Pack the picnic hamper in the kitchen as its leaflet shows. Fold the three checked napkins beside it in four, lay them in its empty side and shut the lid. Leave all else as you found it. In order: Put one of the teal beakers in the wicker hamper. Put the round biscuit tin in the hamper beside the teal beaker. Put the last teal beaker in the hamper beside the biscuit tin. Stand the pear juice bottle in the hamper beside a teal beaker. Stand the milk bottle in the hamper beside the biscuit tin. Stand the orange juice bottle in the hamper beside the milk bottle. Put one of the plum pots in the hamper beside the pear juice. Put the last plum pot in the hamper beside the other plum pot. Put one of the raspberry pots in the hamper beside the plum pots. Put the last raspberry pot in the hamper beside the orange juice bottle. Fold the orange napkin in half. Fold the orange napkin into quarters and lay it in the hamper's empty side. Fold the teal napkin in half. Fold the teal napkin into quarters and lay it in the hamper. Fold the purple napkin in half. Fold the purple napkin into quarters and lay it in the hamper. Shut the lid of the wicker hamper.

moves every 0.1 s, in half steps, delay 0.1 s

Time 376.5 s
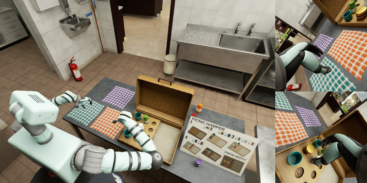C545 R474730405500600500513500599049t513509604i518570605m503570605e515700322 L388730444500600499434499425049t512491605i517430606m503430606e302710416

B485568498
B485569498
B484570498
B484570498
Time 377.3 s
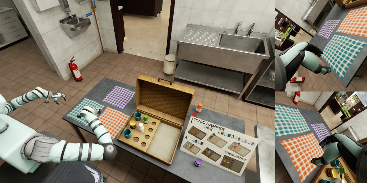C545 R410730418500600500514500599049t513509604i518570605m503570605e453700334 L323730458500600499433500426049t512491605i517430606m503430606e242710430

B485564499
B486561498
B487558498
B488555498
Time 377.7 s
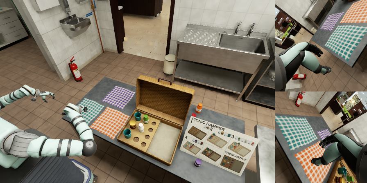C545 R382730424500600500514500599049t513509604i518570605m503570605e424700340 L296730464500600499432500426049t512491605i517430606m503430606e214710437

B489551498
B489547499
B490542499
B492538499
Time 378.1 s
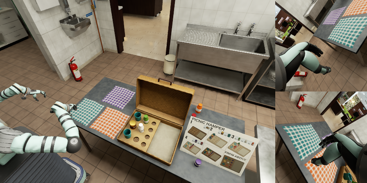C545 R360730429500600500515500599049t513509604i518570605m503570605e401700344 L274730470500600499432499427049t512491605i517430606m503430606e191710443

B493533499
B494527499
B495521499
B496516500
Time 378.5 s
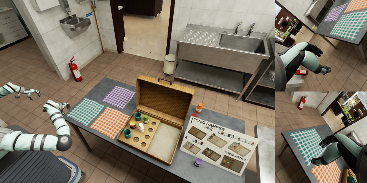C545 R346730431500600500515500599049t513509604i518570605m503570605e386700347 L260730473500600499432500427049t512491605i517430606m503430606e177710447

B498510500
B499505500
B500503497
B500506492
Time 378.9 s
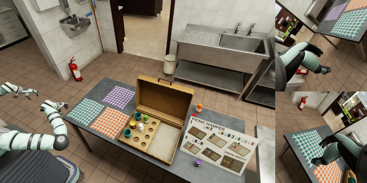C545 R342730432500600500515500599049t513509604i518570605m503570605e381700348 L257730474500600499432500427049t512491605i517430606m503430606e172710448

B500511486
B500515479
B501520472
B501526466
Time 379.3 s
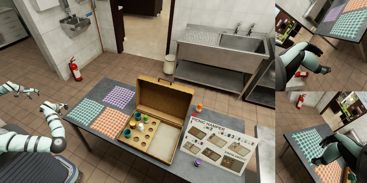C545 R342730429500600500520500598049t513509604i518570605m503570605e376700345 L259730476500600500428499431049t512491605i517430606m503430606e171710453

B501531460
B501535454
B502538448
B502542444
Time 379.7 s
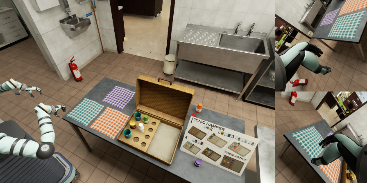C545 R338730425500600500531500595049t513509604i518570605m503570605e362700337 L261730481500600500421499439049t512491605i517430606m503430606e172710469

B503546439
B503549435
B503552431
B504555428
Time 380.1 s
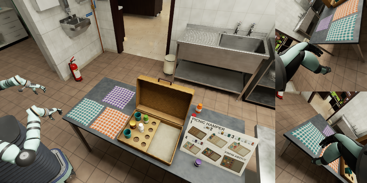C545 R331730418500600500551500586049t513509604i518570605m503570605e339700328 L267730489500600500409499457049t512491605i517430606m503430606e177710493

B504557424
B504559422
B504561420
B504561419
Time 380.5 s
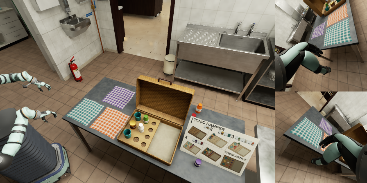C545 R321730413500600500570500572049t513509604i518570605m503570605e308700323 L275730496500600500402499480049t512491605i517430606m503430606e189710522

B505561418
B505563417
B505562418
B505562419
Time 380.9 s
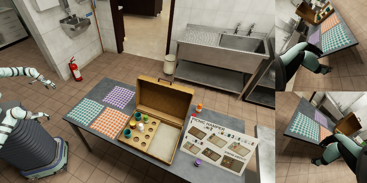C545 R309730409500600500586500552049t513509604i518570605m503570605e274700326 L286730502499600500400499506049t512491605i517430606m503430606e209710548

B504560420
B504558422
B504557425
B504556427
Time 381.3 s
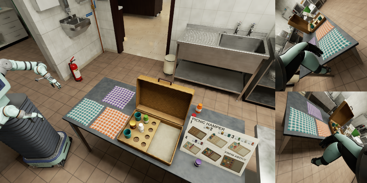C545 R297730410500600500596500529049t513509604i518570605m503570605e242700337 L298730505499600500405500530049t512491605i517430606m503430606e234710568

B503552430
B503549435
B503547439
B502543443
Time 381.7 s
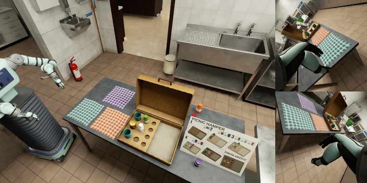C545 R288730412500600500600500508049t513509604i518570605m503570605e218700353 L308730505499600500413500549049t512491605i517430606m503430606e260710581

B502539448
B502534454
B501530460
B501526466
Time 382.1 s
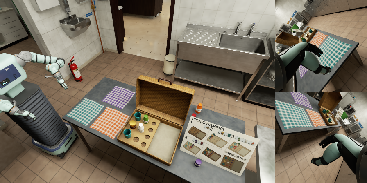C545 R281730415500600500600500493049t513509604i518570605m503570605e202700368 L316730503499600500422500562049t512491605i517430606m503430606e281710586

B501521472
B500516478
B500512485
B500507492
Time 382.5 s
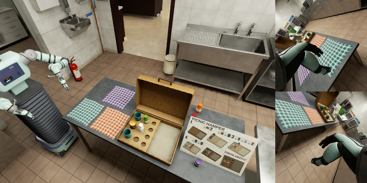C545 R278730416500600500599500485049t513509604i518570605m503570605e194700377 L319730502499600500427499568049t512491605i517430606m503430606e293710587

B500503497
B500504500
B500510500
B500517500
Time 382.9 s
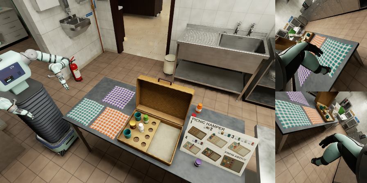C545 R278730417500600500599500484049t513509604i518570605m503570605e194700380 L320730502500600500428499569049t512491605i517430606m503430606e295710588

B500524501
B500530501
B500535500
B500541500
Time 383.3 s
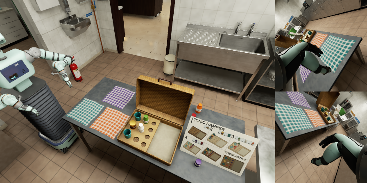C545 R283730428500600500599500484049t513509604i518570605m503570605e199700389 L325730513499600500428499569049t512491605i517430606m503430606e299710598

B500546501
B500551501
B500555500
B500559500
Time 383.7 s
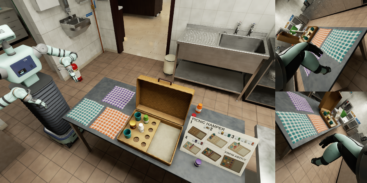C545 R292730447500600500599500484049t513509604i518570605m503570605e207700407 L335730532500600500427499569049t512491605i517430606m503430606e308710616

B500563501
B500566501
B500568501
B500569500
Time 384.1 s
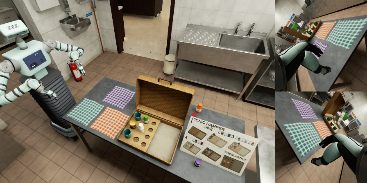C545 R305730473500600500599500484049t513509604i518570605m503570605e220700432 L347730558499600500427499569049t512491605i517430606m503430606e320710641

B500570500
B500571501
B500572501
B500571501
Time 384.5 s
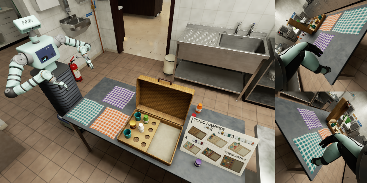C545 R320730501500600500599500484049t513509604i518570605m503570605e234700460 L361730587499600500427499569049t512491605i517430606m503430606e334710669

B500569501
B500568500
B500566500
B500562501
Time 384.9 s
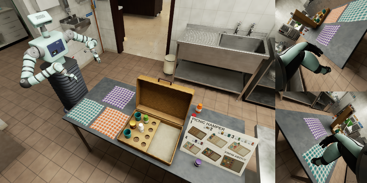C545 R334730529500600500599500485049t513509604i518570605m503570605e248700488 L375730615499600500427500568049t512491605i517430606m503430606e348710697

B500559501
B500555500
B500551500
B500547501
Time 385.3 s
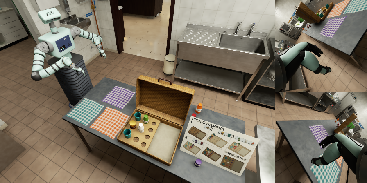C545 R345730553500600500599500485049t513509604i518570605m503570605e260700512 L387730638499600500427500568049t512491605i517430606m503430606e359710721

B500542501
B500535500
B500530500
B500524500
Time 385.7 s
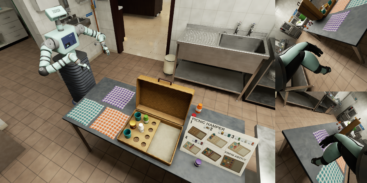C545 R353730569500600500599500485049t513509604i518570605m503570605e268700528 L395730655499600500427500568049t512491605i517430606m503430606e368710738

B500518500
B500511500
B500505500
hold
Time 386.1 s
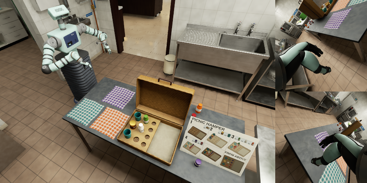C545 R356730575500600500599500485049t513509604i518570605m503570605e272700536 L398730661499600500427500568049t512491605i517430606m503430606e371710746

hold
hold
hold
hold
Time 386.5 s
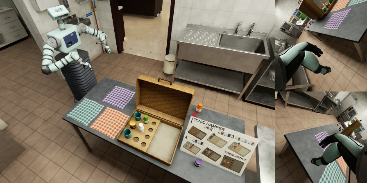C545 R356730574500600500599500485049t513509604i518570605m503570605e272700536 L397730660499600500427499568049t512491605i517430606m503430606e371710746

hold
hold
hold
hold
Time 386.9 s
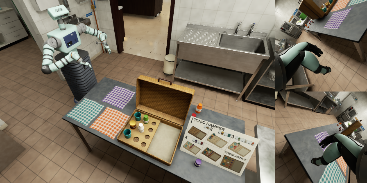C545 R356730575500600500599500485049t513509604i518570605m503570605e272700536 L397730660499600500427499568049t512491605i517430606m503430606e371710746

B500502497
B500506492
B500512486
B501517479
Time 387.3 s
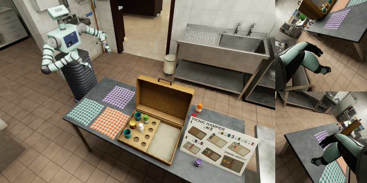C545 R355730574500600500599500483049t513509604i518570605m503570605e271700537 L398730659500600500428499569049t512491605i517430606m503430606e373710746

B501522472
B501527466
B501532460
B502536454
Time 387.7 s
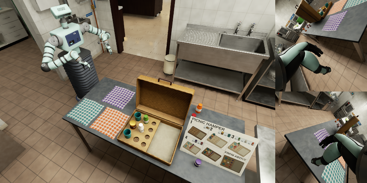C545 R352730578500600500597500474049t513509604i518570605m503570605e266700547 L402730658500600500435499576049t512491605i517430606m503430606e384710747

B502540448
B503544443
B503548439
B503551435
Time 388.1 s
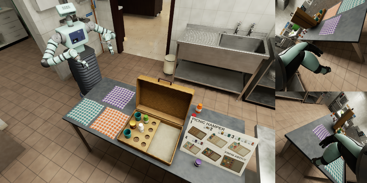C545 R347730582500600500592500461049t513509604i518570605m503570605e257700567 L408730655500600500446499584049t512491605i517430606m503430606e405710745

B504554430
B505557426
B505560424
B505561422
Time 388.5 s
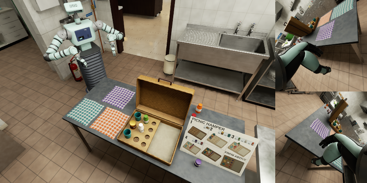C545 R340730592500600500580500440049t513509604i518570605m503570605e250700595 L418730648500600500468500595049t512491605i517430606m503430606e433710737

B505562420
B505564419
B505565417
B506564417
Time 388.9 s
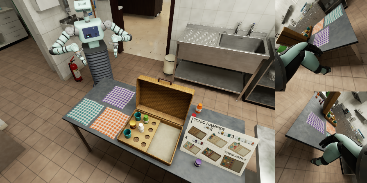C545 R337730604500600500562500422049t513509604i518570605m503570605e250700628 L426730638500600500493499600049t512491605i517430606m503430606e462710721

B506564418
B505564419
B505562420
B505560422
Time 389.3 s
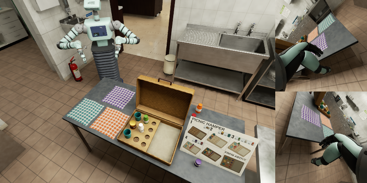C545 R337730614500600500543500410049t513509604i518570605m503570605e258700662 L431730628500600501515499599049t512491605i517430606m503430606e487710698

B505559425
B504557427
B504554431
B504551435
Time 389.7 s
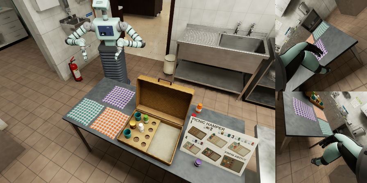C545 R339730627500600500518500402049t513509604i518570605m503570605e273700690 L433730615500600501541499591049t512491605i517430606m503430606e504710671

B503547440
B502543444
B502540449
B502536455
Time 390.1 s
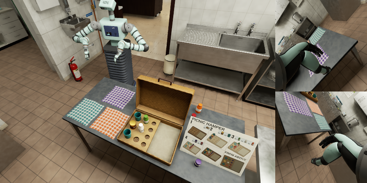C545 R342730634500600500500500400049t513509604i518570605m503570605e289700710 L433730606500600501557499582049t512491605i517430606m503430606e513710647

B502531461
B501526467
B501521473
B501516479
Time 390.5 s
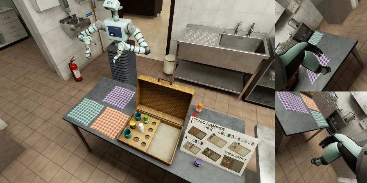C545 R345730639500600500488500401049t513509604i518570605m503570605e302700720 L432730600500600501566499575049t512491605i517430606m503430606e516710630

B500511486
B500505493
B500502498
B500503500
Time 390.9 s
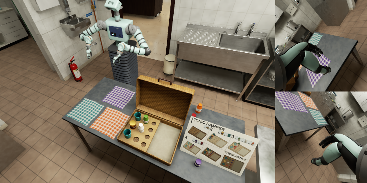C545 R346730640500600500484500401049t513509604i518570605m503570605e307700724 L431730598500600501569500573049t512491605i517430606m503430606e517710624

B501507501
B501511501
B501515500
B501519500
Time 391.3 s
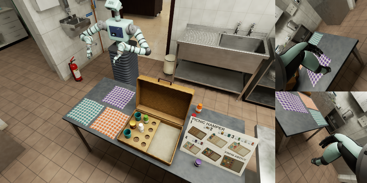C545 R348730639500600500485500401049t513509604i518570605m503570605e310700723 L434730597500600500568499573049t512491605i517430606m503430606e519710623

B501523500
B502526500
B502530500
B502534501
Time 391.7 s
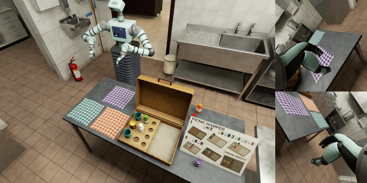C545 R358730633500600500485500401049t513509604i518570605m503570605e319700718 L444730592500600500568500573049t512491605i517430606m503430606e528710618

B503537501
B503540500
B503544500
B503547501
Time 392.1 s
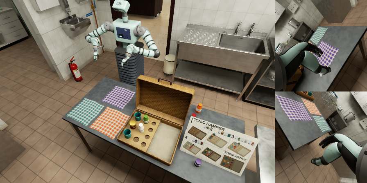C545 R373730624500600500485500401049t513509604i518570605m503570605e333700709 L458730583500600501568499573049t512491605i517430606m503430606e542710610

B503549501
B504552500
B504555500
B504557501
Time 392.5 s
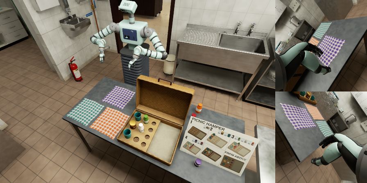C545 R393730613500600500485500401049t513509604i518570605m503570605e352700698 L478730572500600500568499573049t512491605i517430606m503430606e562710599

B504560501
B504563500
B504564500
B505566501
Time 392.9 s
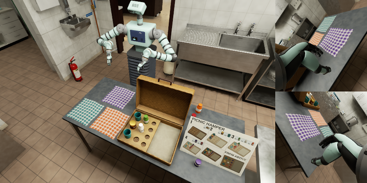C545 R413730601500600500485500401049t513509604i518570605m503570605e375700685 L499730560500600501568499573049t512491605i517430606m503430606e585710586

B505568501
B505569501
B505570501
B505571500
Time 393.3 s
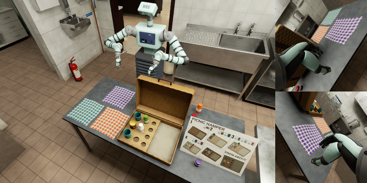C545 R443730584500600500485500401049t513509604i518570605m503570605e401700669 L529730543500600501568499573049t512491605i517430606m503430606e611710571

B505572500
B505573501
B505574501
B505575501
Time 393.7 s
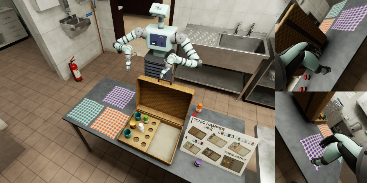C545 R472730568500600500486500401049t513509604i518570605m503570605e429700653 L558730527500600501568499574049t512491605i517430606m503430606e640710555

B505574501
B505574501
B505573500
B505573500
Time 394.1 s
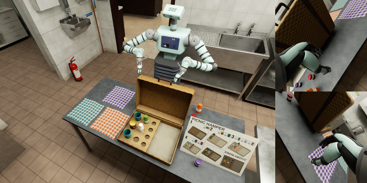C545 R501730551500600500486500401049t513509604i518570605m503570605e458700636 L587730510500600501568499574049t512491605i517430606m503430606e669710539

B505572501
B505571501
B505570501
B504569501
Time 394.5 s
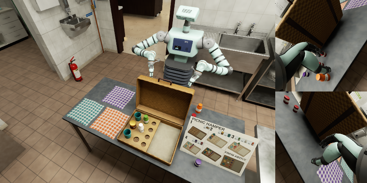C545 R529730535500600500486500401049t513509604i518570605m503570605e487700620 L615730494500600501567499574049t512491605i517430606m503430606e697710523

B504567500
B505565500
B505564501
B504562501
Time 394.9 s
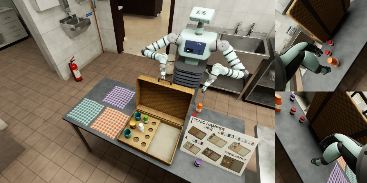C545 R556730520500600500486500401049t513509604i518570605m503570605e513700605 L642730480500600501567500574049t512491605i517430606m503430606e724710508

B504560500
B504557500
B504554501
B503551501
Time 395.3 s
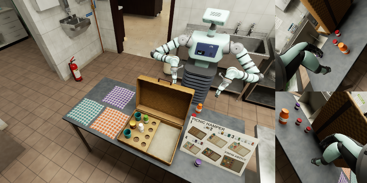C545 R579730507500600500486500401049t513509604i518570605m503570605e537700592 L665730467500600501567500574049t512491605i517430606m503430606e748710495

B503549500
B503546500
B503543501
B503539501
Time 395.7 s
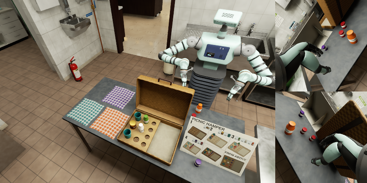C545 R598730497500600500486500401049t513509604i518570605m503570605e556700581 L684730457500600501567500574049t512491605i517430606m503430606e767710485

B503536500
B502533500
B502529500
B502525500
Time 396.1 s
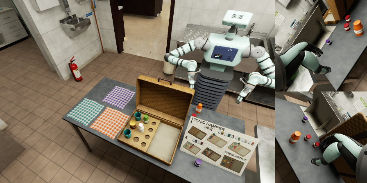C545 R612730489500600500487500401049t513509604i518570605m503570605e570700573 L698730449500600501567499574049t512491605i517430606m503430606e782710477

B501522500
B501518500
B501514500
B501511501
